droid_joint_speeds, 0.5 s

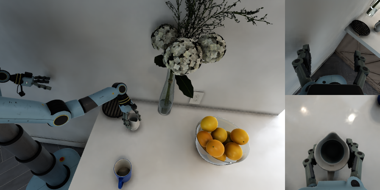R joints 38 -3 50 -35 -87 -91, 580 -339 49, 4 -54 -84, -100 -7 0, 70. L joints -49 -10 141 23 -40 -22, 288 173 145, 82 -21 -54, -11 -97 21, 104. Torso joints 647. Camera 284 -757 819, 45 53 -72, 78 -62 3

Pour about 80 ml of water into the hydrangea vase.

[0.00, 0.00, -0.01, 0.00, 0.01, 0.00, 0.04, 0.00, 0.00, 0.00, 0.00, 0.00, 0.00, 0.00, 0.000]
